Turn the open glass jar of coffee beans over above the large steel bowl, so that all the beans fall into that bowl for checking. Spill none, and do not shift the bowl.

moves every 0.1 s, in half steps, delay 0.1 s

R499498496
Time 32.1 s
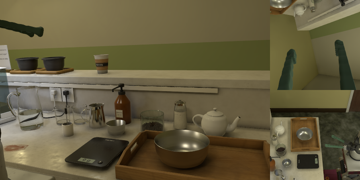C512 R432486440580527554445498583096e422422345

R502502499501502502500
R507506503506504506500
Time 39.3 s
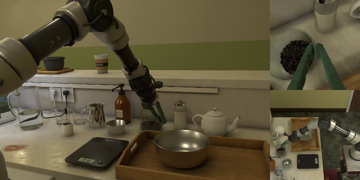C512 R530585515536579549581500442003e469474424

R494442494
R490428488
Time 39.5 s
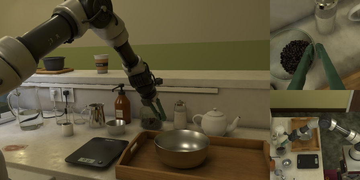C512 R530580515536579549581500442003e469470422

R487418480
R482430476
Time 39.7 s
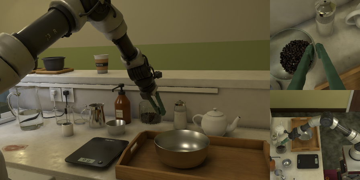C512 R529571513536579550581500442003e467464418

R483454478
R488478486
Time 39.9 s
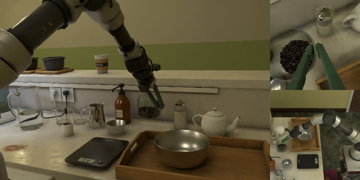C512 R527566511536579550581500442003e466460415

R494488494
hold
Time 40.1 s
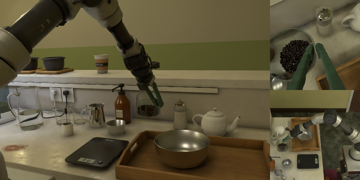C512 R527565511536579549581500442003e465459415

hold
hold
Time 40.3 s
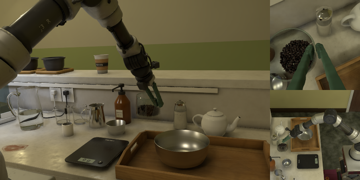C512 R527565511536579549581500442003e465459415

hold
R497496495
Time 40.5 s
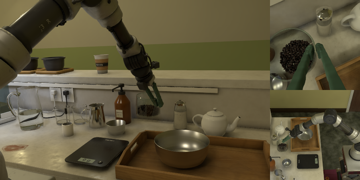C512 R527565511536579549581500442003e465459415

R496494493
hold
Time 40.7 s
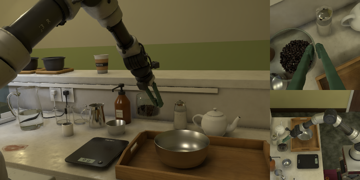C512 R526565510535579549581500442003e465458414

hold
hold
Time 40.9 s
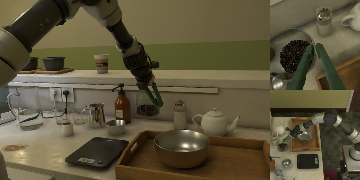C512 R526565510536579549581500442003e465458414

R491488487
R483476471500498500500
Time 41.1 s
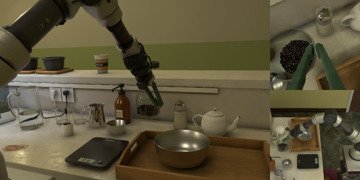C512 R526564509536579549581500442003e465457414

R473454451491492497500
R469440432481488493500
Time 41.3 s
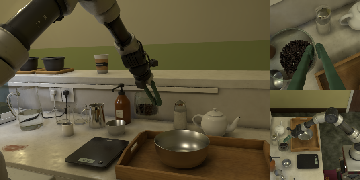C512 R523560505535580548583497444003e462453410

R482438414476486492500
R504446404472484490500
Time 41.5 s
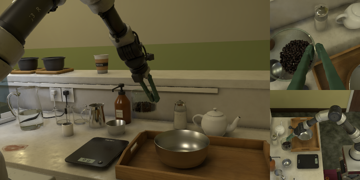C512 R521554496536583543585489449003e459446404

R532460400469482489500
R554474400467482490500
